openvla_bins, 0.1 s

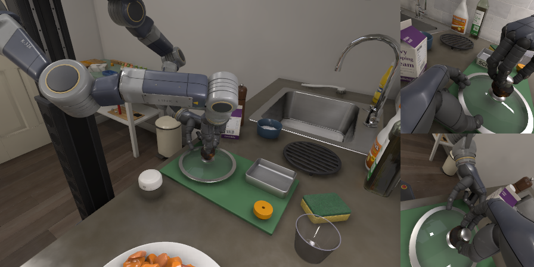R 22 34 669, -2 86 52, -4 -52 85, 27, tips 15 24 124, 24 65 125, 6 67 125, -10 42 56, -22 41 51. L 9 40 756, 14 92 -35, -99 12 -8, 62, tips 18 -9 124, 23 -86 125, 9 -86 125, -10 -41 64, -21 -39 58. Base. Camera 461, 2 -86 -52

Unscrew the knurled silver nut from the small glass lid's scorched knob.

128 128 128 127 148 140 88 128 128 128 128 128 128 128 128 128 128 128 129 128 128 129 128 128 128 128 128 128 167 128 128 128 128 128 128 128 128 128 128 128 128 128 128 128 128 128 128
